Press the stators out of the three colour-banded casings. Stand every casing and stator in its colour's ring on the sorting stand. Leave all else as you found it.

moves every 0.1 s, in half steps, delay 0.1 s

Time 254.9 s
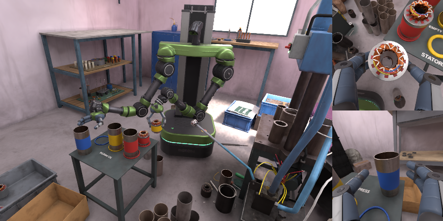C526 R391644486483505402401500517084t500449646i512549647m488550647e452665589 L485660523501578438400507507061t500540645i512462647m488461646e563668586

L342446462498534508500
L348462446498532508500
L375486436503526508500
L408510435504520507500
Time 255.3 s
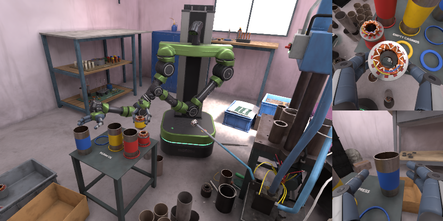C526 R391644486483505402401500517084t500449646i512549647m488550647e452665589 L459652519487577438403504525061t500540645i512462647m488461646e548655580

L446522444506512506500
L471526457505508504500
L489516471
hold
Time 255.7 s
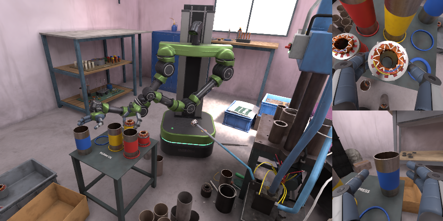C526 R391644486483505402401500517084t500449646i512549647m488550647e453665589 L446655510481578441406502533061t500540645i512462647m488461646e543647573

hold
hold
hold
hold
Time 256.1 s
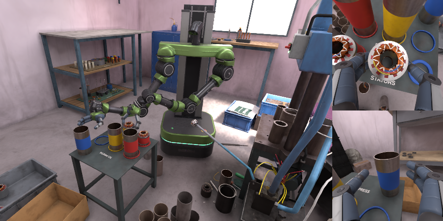C526 R391644486483505402401500517084t500449646i512549647m488550647e452665589 L445658508479579442406501534061t500540645i512462647m488461646e543646572

hold
L502490503
R503494501 L502488503
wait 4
R497504469 L502504503504500500500
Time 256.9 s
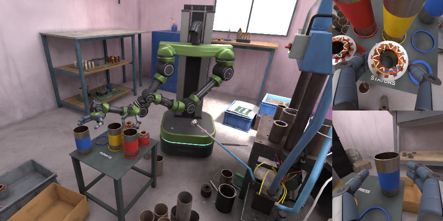C526 R391644486483505402401500517084t500449646i512549647m488550647e453665589 L445657508479579442406501534061t500540645i512462647m488461646e543646572

R493510436 L502518503508502497500
R490516409 L502526503
R490516405t500504500i500496500m500496500 L502524503
R489510410t500511500i500489500m500488500 L502516503
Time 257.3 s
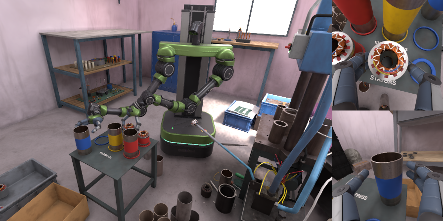C526 R389646476483505402401500517084t500449646i512549647m488550647e450662584 L445661508480581445406501535061t500540645i512462647m488461646e544646572

R491504421t500511500 L501514502t500472493i500523495m500523495
R492500434t500503500i500498500m500498500 Lt500490499i500508499m500508499
R495500447t500513498i500491499m500491499 Lt500501500i500499500m500499500
R496498467t500532491i500475495m500475495 Lt500502500i500498500m500498500
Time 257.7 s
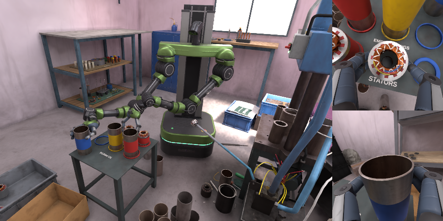C526 R387647463483505402401500517067t500457646i512541647m488541647e446655576 L445664508480581445406501535062t500541645i512462647m488461647e544647572

Rt500538488i500470493m500470493 Lt500503500i500497500m500497500
Rt500493502i500503501m500503501 Lt500504500i500496500m500496500
Rt500499502i500501502m500501502 Lt500505500i500494500m500495500
Rt500514498i500492500m500491500
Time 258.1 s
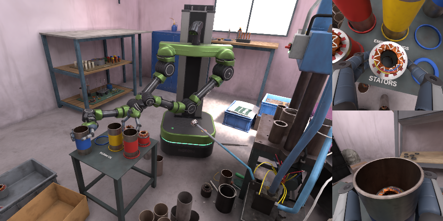C526 R387647460483505402401500517035t500474642i512526644m488526644e445652573 L445663508480581445406500535068t500544645i512459647m488458647e544647572

Rt500532488i500477494m500476494 Lt500502501
Rt500533485i500475492m500475492
Rm500479493
Rt500529487i500482495m500481495 Lt500499500
Ri500484497m500483496
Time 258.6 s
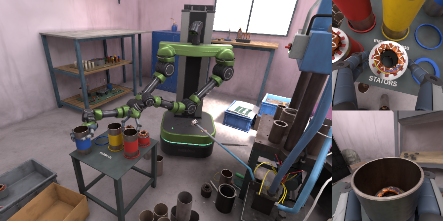C526 R387648460483505402401500517030t500475643i512522643m488523643e445651573 L445664508480581445406501535076t500547646i512454647m488454647e544647572

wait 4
R501488502 L505486508t500506500i500494500m500494500
R501478502 L507470519
R503462501 L512448530m500495500
R504444500 L519432542t500504500i500496500m500496500
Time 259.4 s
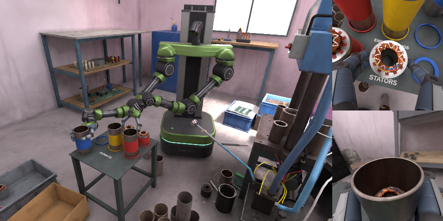C526 R387648460483506402401501517030t500475643i512523643m488523643e445652573 L446663509480581445406501535083t500551646i512451647m488450647e544648572

R512418497496498505500t500528488i500481495m500481495 L543434561506506501500t500511500i500489500m500489500
R525398494497496507500 L570450574511514507500t500511500i500488500m500488500
R544382491496492509500 L605494569520520509500m500491500
R563374487495488510500 L632532549525524513500
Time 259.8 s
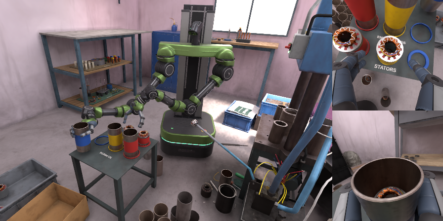C526 R387641460484503401401500516030t500475643i512522643m488523643e445651573 L449654515479582446407500537097t500558646i512444647m488444647e546651575

R586368484494484513500 L655558528527520514500
R608370480492482514500 L665564515527516516500t500501500
R626376483493482516500 L672558503527510516500
R637382485493482516500 L676550499525506517500
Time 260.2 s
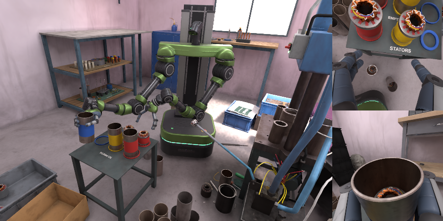C526 R398623457490498401401495510030t500475643i512522643m488523643e447650569 L469659523467586460412488546109t500563646i512437647m488438647e564665576

R646392489495482515500 L678540495525502517500
R653402492495480515500 L680532494526498519500
R659412495495480515500 L681520495524492520500
R663422500497480514500 L681512495524488523500
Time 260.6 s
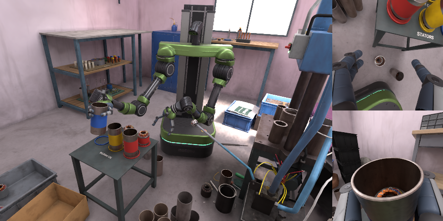C526 R422604454501492400401486500030t500475643i512522643m488523643e452651565 L500667522457587475416472546110t500564646i512437647m488437647e585675580

R666430502497482514500 L682502497522484524500
R670438507499482513500 L683492499521482527500
R672446511499484513500 L683482501518478529500
R672452515499484510500 L681474503515474531500
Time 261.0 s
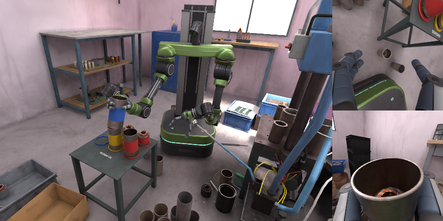C526 R448594453512490401403480490030t500475643i512522643m488522643e461653561 L528668521447583482418455535110t500564646i512437647m488437647e600680589

R674458521499484510500 L679466504513470532500
R673464524500484507500 L677460505510468534500
R673470528500482507500 L675452508507466533500
R673474531501482506500 L674446511501464532500
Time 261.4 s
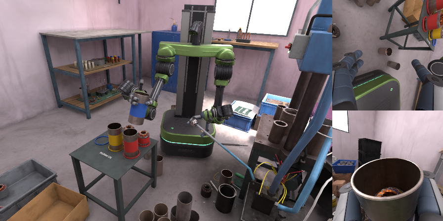C526 R473589455520489403404476484030t500475643i512522643m488522643e471655558 L553664521438576481422441522110t500564646i512437647m488437647e608682599

R673478536502484503500 L672442515496462531500
R673482538502484503500 L670438516492462529500
R672486541504484502500 L666436521488462526500
R671486544504482502500 L667434525486462523500
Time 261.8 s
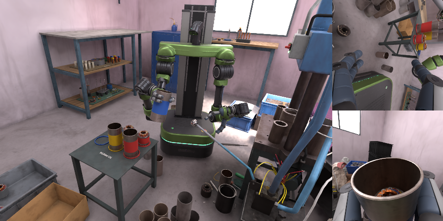C526 R504586460529488405407474475030t500475643i512521643m488522643e483658557 L583654522429562466433426505110t500564646i512437647m488437647e609683606

R671490547504482500500 L664434532482462521500
R669490548506480499500 L663432538479462515500
R669492548506480499500 L661432546479462511500
R669494548508480497500 L659430551478462507500
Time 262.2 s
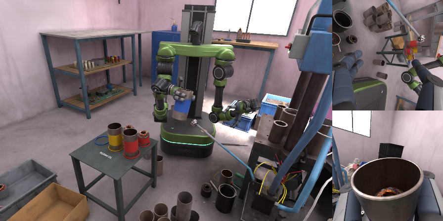C526 R531586466538489408409476466030t500475643i512521643m488522643e496660557 L609644526431550447441419499110t500564646i512437647m488437647e611683605

R670496549508478497500 L656428558478462502500
R669496548508478497500 L652426563477462498500
R669494548508478497500 L648424568479464492500
R668494546508478497500 L645420570480464487500
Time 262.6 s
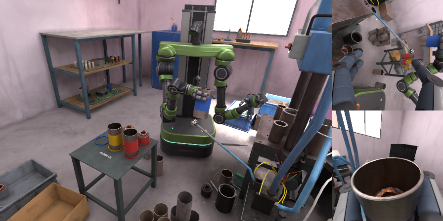C526 R556586472546490412412479456030t500475643i512521643m488522643e509661559 L631634532441542431444417497110t500564646i512437647m488437647e619682603

R669492543508478497500 L642414572480464484500
R667492542509476499500 L637408572483466480500
R668490539509476499500 L632398568485466476500
R668488539509476499500 L630390560486466474500
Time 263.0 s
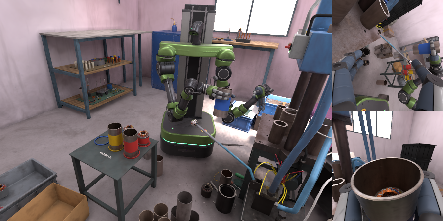C526 R587587479557491419419484444030t500475643i512521643m488522643e522659560 L658620543461537415438422494110t500564646i512437647m488437647e635679603

R670486538509478499500 L622380549488466470500
R670484538506478499500 L616370534489468467500
R670482538506478499500 L603360514489470467500
R669480536506480499500 L591356495489472467500
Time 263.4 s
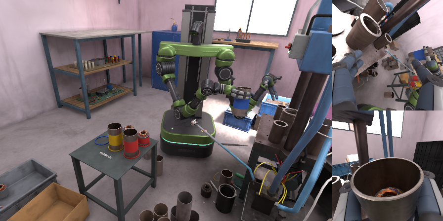C526 R611586484566493425425488435030t500475643i512521643m488522643e535654561 L676605550480535408430430488110t500564646i512437647m488437647e657669606

R668478539506480501500 L570372480489478471500
R668476539506482501500 L549396476491482478500
R667476542504482502500 L526434481
R667476542503484501500 L511464491496494493500
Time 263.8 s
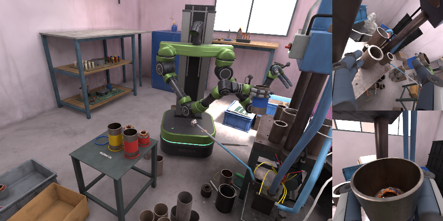C526 R639585489574493433432490427030t500475643i512521643m488522643e548646561 L691584549499532405421442481110t500564646i512437647m488437647e676655606

R665476545501486502500 L503486498498498497500
R665476548501488502500
R665480553500490504500
R660484556499492506500
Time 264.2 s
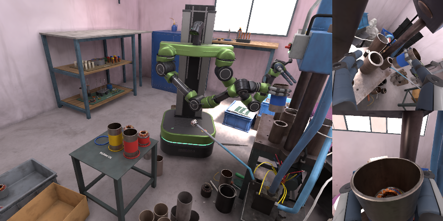C526 R670583496580493440439492421030t500475643i512521643m488522643e561633563 L694578547504530405419445480110t500564646i512437647m488437647e678652605

R639490552497494507500
R612492548495496508500
R581496539496498509500
R556496529496500509500
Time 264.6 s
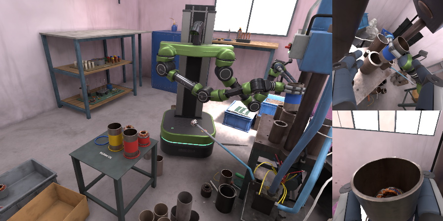C526 R694583504582493443443490419030t500475643i512521643m488522643e572618567 L694578547504530405419445480110t500564646i512437647m488437647e678652605

R531494519
R513490509
L497496502
hold
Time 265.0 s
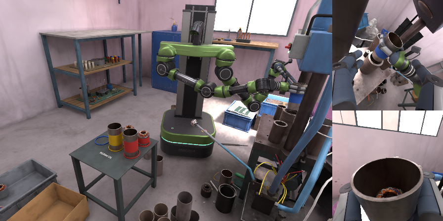C526 R702584507582494443443487419030t500475643i512521643m488522643e576611569 L694578547504530405419445480110t500564646i512437647m488437647e678652605

hold
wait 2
R495488503 L496496505
R494488501 L494496506
R494488501
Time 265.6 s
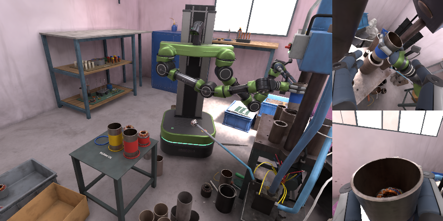C526 R702584507582494443443487419030t500475643i512521643m488522643e576611569 L694578547504530405419445480110t500564646i512437647m488437647e678652605

hold
hold
hold
R498502504
R498512504502500503500
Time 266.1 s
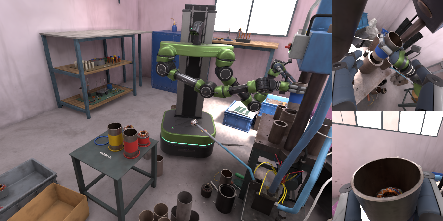C526 R701584507582494443443487419030t500475643i512521643m488522643e576611569 L694578547504530405419445480110t500564646i512437647m488437647e678652605

R499520503503500505500
R498518501501500506500
R498510504
R496506505
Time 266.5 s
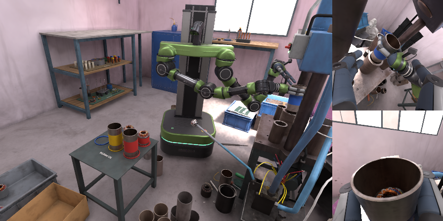C526 R702588507582495443443487419030t500475643i512521643m488522643e575613569 L694578547504530405419445480110t500564646i512437647m488437647e678652605

R498502508
R499498510503500505500
R499496510
R497496507508500505500
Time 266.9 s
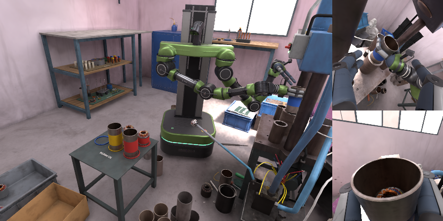C526 R702590508582496443443486419030t500475643i512521643m488522643e575615570 L693578547504530405419445480110t500564646i512437647m488437647e678652605

R496498498515500505500
R497500488522500505500
R498502482524500504500
R497502480523500502500
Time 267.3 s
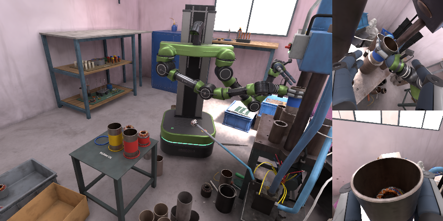C526 R701591507582500443443491418030t500475643i512521643m488522643e575614570 L693578547504530405419445480110t500564646i512437647m488437647e678652605

R497502483518500503500
R496498486514500503500
hold
hold
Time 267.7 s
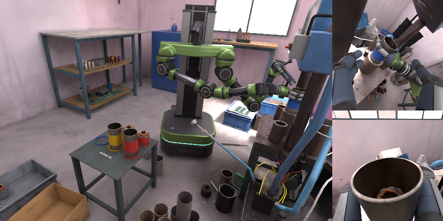C526 R702593504582505443443499418030t500475643i512521643m488522643e575611568 L694578547504530405419445480110t500564646i512437647m488437647e678652605

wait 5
R498492504
hold
hold
R498498504502500499500t500515495i500491498m500491498
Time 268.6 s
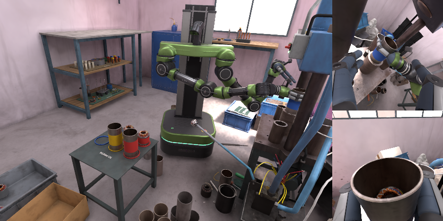C526 R701594504582506443443500418030t500475643i512521643m488522643e575610567 L693578547504530405419445480110t500564646i512437647m488437647e678652605

Rt500499500i500499500m500499500
Rt500499500i500501500m500501500 L497498502
Rt500498500i500503500m500502500
Rt500499500i500503500m500503500
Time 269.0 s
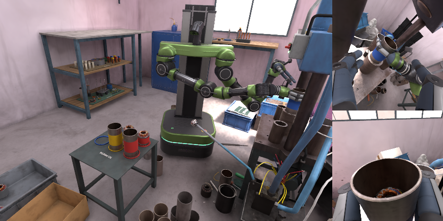C526 R701593504582504443443501418035t500471643i512523643m488524644e575611567 L693578547504530405419445480110t500564646i512437647m488437647e678652605

Rt500493500i500509501m500509501
Rt500485501i500518502m500518502
Rt500482502i500522503m500520503
R498504501t500490502i500513502m500512502
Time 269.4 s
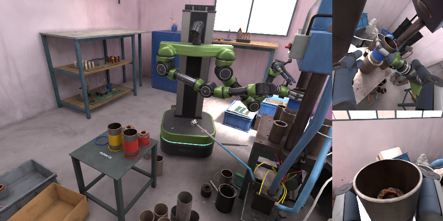C526 R701593504582505443443501418050t500465644i512531644m488532645e575610567 L693578547504530405419445480110t500564646i512437647m488437647e678652605

Rt500497501i500504501m500504501
Rt500502500m500499500
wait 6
R498498501
hold
hold
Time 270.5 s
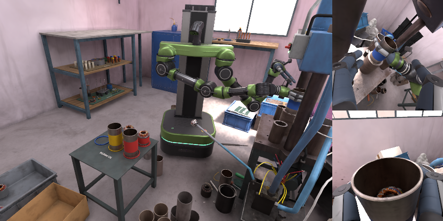C526 R701594504582506443443501418070t500456645i512543646m488543647e575610567 L693578547504530405419445480110t500564646i512437647m488437647e678652605

hold
R496498505t500492500i500508500m500508500
R493498507
R487498510
R482496513
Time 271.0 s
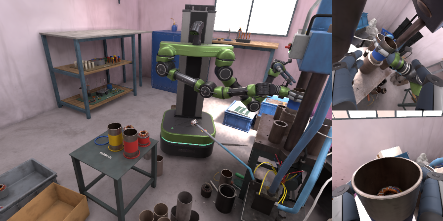C526 R701594504582506443443501418082t500450645i512549647m488549647e575611567 L693578547504530405419445480110t500564646i512437647m488437647e678652605

R471496521
R457492529
R432488545
R408484560
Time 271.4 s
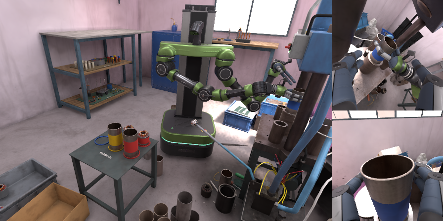C526 R696593507582506443443501418085t500448645i512551646m488551647e573618569 L693578547504530405419445480110t500564646i512437647m488437647e678652605

R388494563502502499500
R380512549
R382546515502508499500
R390576479499514498500
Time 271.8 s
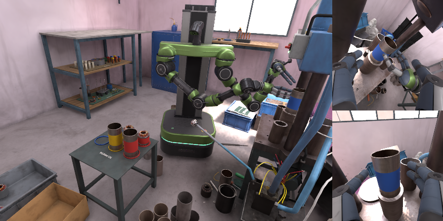C526 R680593516582506443443502418086t500448645i512551646m488551647e566637573 L693578547503530405419445480110t500564646i512437647m488437647e678652605

R399596452497522499500
R406606436496526500500
R412608430498528504500
R418608429500528504500
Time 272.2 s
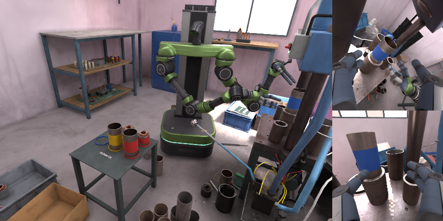C526 R663608509575506434434501425086t500448645i512551646m488551647e554652576 L693578547503530405419445480110t500564646i512437647m488437647e678652605

R431596439504524507500
R446580451506520506500
R468552471
hold
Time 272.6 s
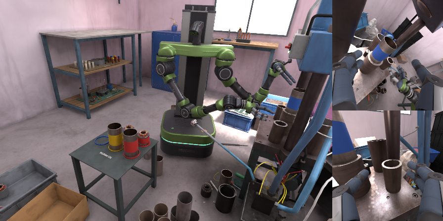C526 R653624499566509425425500434086t500448645i512551646m488551647e546660578 L693578547504530405419445480110t500564646i512437647m488437647e678652605

hold
hold
R498498501
hold
R506502494
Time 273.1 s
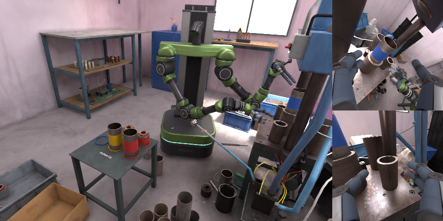C526 R651626498564510424424500435086t500448645i512551646m488551647e544661579 L693578547504530405419445480110t500564646i512437647m488437647e678652605

R520508478
R533514463
R541518456
R542518455
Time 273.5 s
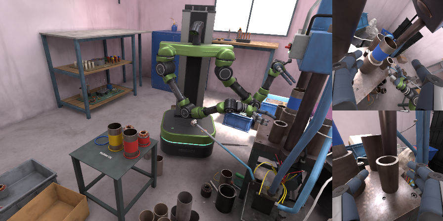C526 R655628494564510424424500435086t500448645i512551646m488551647e546659577 L693578547504530405419445480110t500564646i512437647m488437647e678652605

R540518458
R533514463
R527510471
R517506482
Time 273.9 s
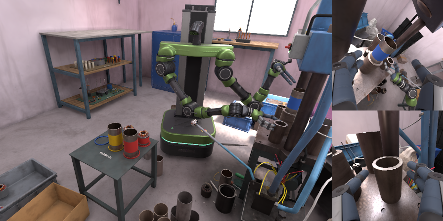C526 R661631487564510424424500435086t500448645i512551646m488551647e550653573 L693578547504530405419445480110t500564646i512437647m488437647e678652605

R509504492
hold
hold
Rt500506500i500495500m500495500
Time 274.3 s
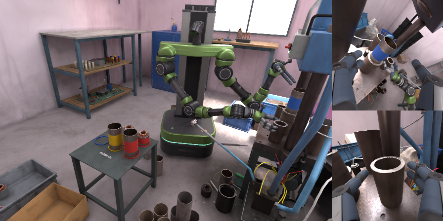C526 R663632485564510424424500435086t500448645i512551646m488551647e551651571 L693578547504530405419445480110t500564646i512437647m488437647e678652605

hold
Ri500495500m500495500
Rt500506500i500495500m500495500
Rt500506500i500495500m500495500
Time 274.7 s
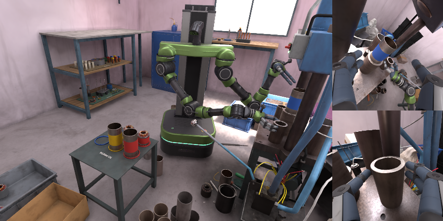C526 R663632485564510424424500435076t500454645i512546646m488546647e551651571 L693578547504530405419445480110t500564646i512437647m488437647e678652605

Ri500495500m500495500
Rt500505500i500495500m500495500
Rt500505500i500499500m500501500
Rt500506500i500496500m500496500
Rt500520496i500485498m500484498
Rt500532491i500473496m500473496
